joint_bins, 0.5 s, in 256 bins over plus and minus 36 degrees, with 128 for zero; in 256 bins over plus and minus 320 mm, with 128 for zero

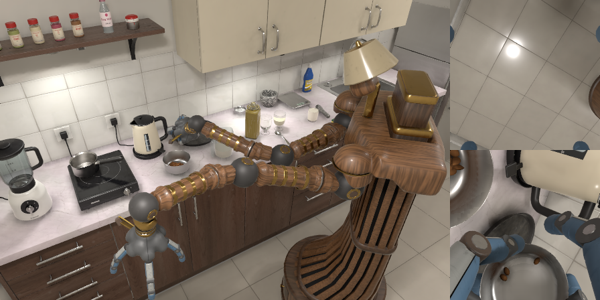R joints -56 87 70 65 -109 -64 66, 933 -43 194, 58 -53 -61, 9 -71 70, 73, tips 0 -14 179, 44 0 186, 5 79 186, -79 -7 185. L joints 20 107 86 43 -91 -103 57, 715 765 226, 13 -4 -99, 50 -86 10, 195, tips 0 110 179, 110 0 179, 0 -110 179, -110 0 179. Torso joints 198. Camera 267 1360 1174, 23 -78 -58, -96 -27 -2

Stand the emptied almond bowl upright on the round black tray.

152 149 146 134 151 118 167 76 128 128 128 128 128 128 128 128 128 128 128 128 129 128 128 127 128 128 128 255 128 128 128 128 128 128 128 128 128 128 128 128 127
